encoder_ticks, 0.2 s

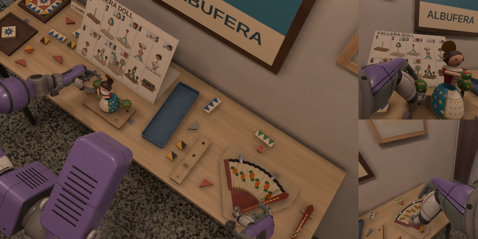R joints 150 97 -73 128 -96 80 -88, 438 -351 312, 50 50 -71, 71 -71 0, 35, tips 15 12 125, 15 81 126, 6 44 74, -10 40 66. L joints -9 103 14 93 36 19 97, 580 376 79, 39 -62 -68, -91 -15 -38, 22, tips 15 -20 124, 15 -70 125, 7 -44 65, -10 -42 58. Torso joints 342. Base. Camera 65 -292 1383, 40 22 -89, 58 -81 6
3752,3147,1216,3499,961,2961,1048,35,15,12,125,15,81,126,6,44,74,-10,40,66,1941,3218,2212,3107,2455,2266,3156,22,15,-20,124,15,-70,125,7,-44,65,-10,-42,58,342,0,0,2048

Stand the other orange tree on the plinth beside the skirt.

3752,3146,1217,3499,960,2961,1048,35,15,12,125,15,81,126,6,44,74,-10,40,66,1942,3218,2211,3107,2455,2266,3157,22,15,-19,124,15,-71,125,7,-44,65,-10,-41,58,342,0,0,2048
